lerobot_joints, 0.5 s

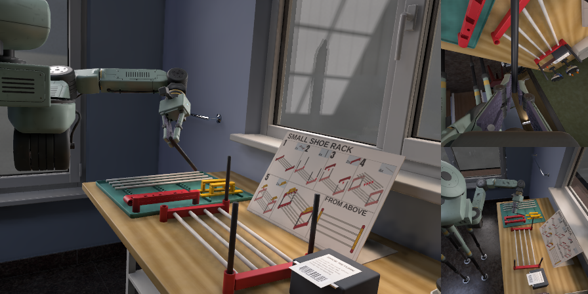R joints -79 110 83 100 19 97 121, 576 56 1033, -37 -66 -65, 61 -70 37, 11. Torso joints 615. Base. Camera 94 -875 1200, 57 81 -18, 82 -56 7
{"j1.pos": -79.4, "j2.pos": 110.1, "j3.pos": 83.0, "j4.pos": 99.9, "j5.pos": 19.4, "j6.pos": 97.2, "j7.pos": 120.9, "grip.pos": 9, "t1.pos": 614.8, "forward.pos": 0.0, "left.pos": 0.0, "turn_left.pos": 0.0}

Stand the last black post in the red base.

{"j1.pos": -79.5, "j2.pos": 105.9, "j3.pos": 87.3, "j4.pos": 101.2, "j5.pos": 11.4, "j6.pos": 96.9, "j7.pos": 113.1, "grip.pos": 0, "t1.pos": 615.1, "forward.pos": 0.0, "left.pos": 0.1, "turn_left.pos": 0.0}
